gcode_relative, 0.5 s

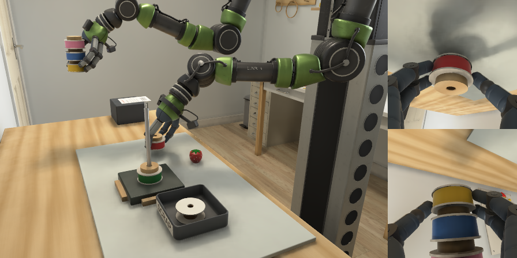R 728 -262 248, 58 35 -73, -52 86 0, 50, tips 0 -34 145, 12 34 147, -12 34 147. L 561 -37 54, 28 -39 -88, 82 57 0, 50, tips 0 33 145, 12 -33 146, -12 -34 147. Base. Camera 808 758 388, -39 -85 -34, -91 42 0

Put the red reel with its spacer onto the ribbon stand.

T1 G91 G1 X0.0 Y0.0 Z0.0 A0.0 B0.0 C0.0 S35.6
T2 G91 G1 X16.9 Y39.3 Z93.7 A0.0 B0.0 C4.2 S34.8
T2 M100 (thumb) 0.0 1.2 0.0
T2 M100 (index) 0.0 -1.6 0.8
